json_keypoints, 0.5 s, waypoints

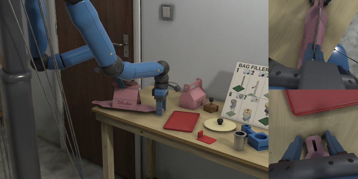R 553 -132 15, 0 0 -100, -79 -62 0, 60. L 425 32 129, 29 -37 -88, -78 -62 0, 7. Base. Camera -476 -1521 702, 50 80 -32, 85 -53 -1
{"right": {"points": [553.2, -132.1, 135.1, 584.9, -107.1, 15.2, 521.6, -156.7, 15.1]}, "left": {"points": [390.0, 75.5, 235.5, 414.2, 23.1, 129.3, 435.8, 40.2, 129.4]}, "base": [0.0, 0.0, 0.000]}

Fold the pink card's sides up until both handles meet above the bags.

{"right": {"points": [553.4, -132.1, 134.8, 573.7, -116.0, 14.9, 533.2, -147.7, 14.8]}, "left": {"points": [390.2, 75.5, 235.5, 414.4, 23.3, 129.3, 435.5, 40.0, 129.3]}, "base": [0.0, 0.1, 0.000]}
